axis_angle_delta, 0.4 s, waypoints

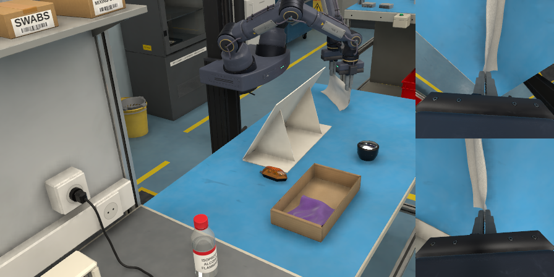R 549 10 105, 0 0 -100, 71 70 0, 2. L 408 154 105, 0 0 -100, -71 -70 1, 2. Base. Camera 1250 -1804 880, -58 67 -47, 78 62 -8

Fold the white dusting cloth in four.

right position: 2.0 1.6 -1.5; rotation: 0.27 -0.96 -0.03 0.1; gripper: 0.0
left position: 1.7 1.9 -1.5; rotation: 0.14 -0.32 -0.94 0.5; gripper: 0.0
base: 0.0 0.0 0.0
